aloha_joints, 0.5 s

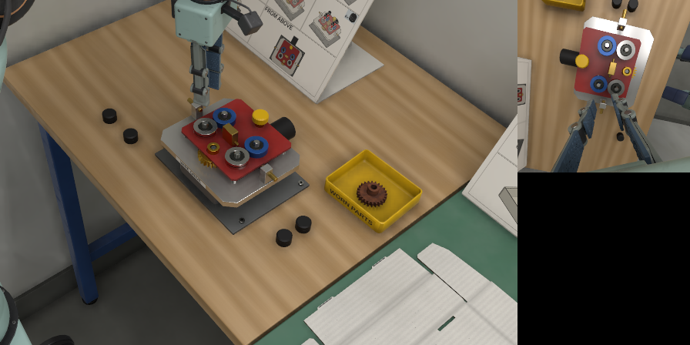R joints -19 21 -1 91 0 67 74, 510 158 153, 2 0 -100, -83 -56 -1, 33. Torso joints 285. Base. Camera 56 -583 939, 40 52 -75, 83 -56 6
[-0.334, 0.374, -0.021, 1.580, 0.007, 1.173, 1.289, 0.24, 0.285, 0.000, 0.000, 0.000]

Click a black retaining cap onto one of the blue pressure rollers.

[-0.384, 0.279, 0.192, 1.810, -0.058, 1.049, 0.600, 0.24, 0.285, 0.000, 0.000, 0.000]
